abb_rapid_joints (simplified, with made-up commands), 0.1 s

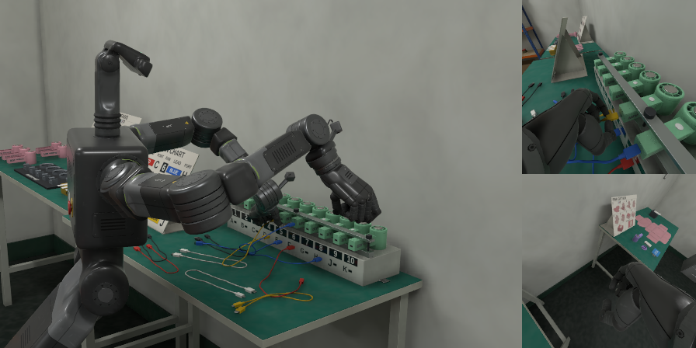R joints 129 76 -107 105 -105 86 -98, 473 -430 323, 14 25 -96, 65 -75 -10, 11, tips 17 29 107, 17 66 108, 6 43 74, -10 40 65, -21 39 60. L joints 100 19 -126 89 -114 98 10, 546 238 97, 53 22 -82, 29 -95 -7, 0, tips 17 -38 105, 18 -61 107, 6 -45 63, -10 -43 56, -22 -42 51. Torso joints 296. Base. Camera -180 -1666 776, 32 91 -25, 94 -33 1
T_ROB_R: MoveAbsJ [129.3,75.6,-107.2,105.1,-104.5,85.6,-97.7], v10, fine, tool0;
T_ROB_R: g_MoveTo 10.7;
T_ROB_R: Set_thumb [17.1,28.7,106.5];
T_ROB_R: Set_index [17.4,65.6,107.9];
T_ROB_R: Set_middle [6.0,43.3,73.9];
T_ROB_R: Set_ring [-9.6,40.2,65.4];
T_ROB_R: Set_little [-20.9,38.8,59.6];
T_ROB_L: MoveAbsJ [99.6,19.4,-125.9,89.1,-114.2,98.3,10.4], v10, fine, tool0;
T_ROB_L: g_MoveTo 0.0;
T_ROB_L: Set_thumb [17.3,-38.1,104.8];
T_ROB_L: Set_index [18.1,-61.3,106.6];
T_ROB_L: Set_middle [6.4,-44.8,62.6];
T_ROB_L: Set_ring [-10.0,-43.2,55.9];
T_ROB_L: Set_little [-22.0,-41.9,50.8];
Set_torso [296.0];
Set_base [0.0,0.0,0.0];

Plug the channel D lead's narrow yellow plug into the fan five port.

T_ROB_R: Set_thumb [17.2,28.5,105.9];
T_ROB_R: Set_index [17.2,65.3,107.8];
T_ROB_R: Set_middle [5.9,43.7,73.6];
T_ROB_R: Set_ring [-9.6,40.2,65.0];
T_ROB_R: Set_little [-20.6,38.8,59.6];
T_ROB_L: MoveAbsJ [99.5,19.3,-125.9,88.6,-114.2,98.1,10.0], v20, fine, tool0;
T_ROB_L: Set_thumb [19.4,-51.0,97.9];
T_ROB_L: Set_index [20.3,-49.3,100.6];
T_ROB_L: Set_middle [6.5,-44.6,63.1];
T_ROB_L: Set_ring [-10.0,-43.2,56.7];
T_ROB_L: Set_little [-21.3,-41.2,51.2];
